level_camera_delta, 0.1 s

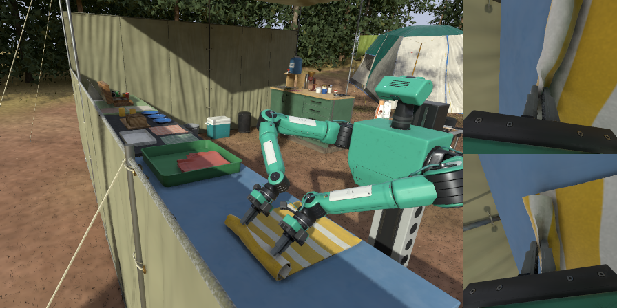R 68 617 926, -64 66 -39, 57 75 33, 6. L 164 618 755, -65 65 -39, 56 76 32, 8. Base. Camera 670, 1 34 94, 100 -3 0

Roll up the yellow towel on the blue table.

R512513507500500502501 L512514507499500502499 B500500500
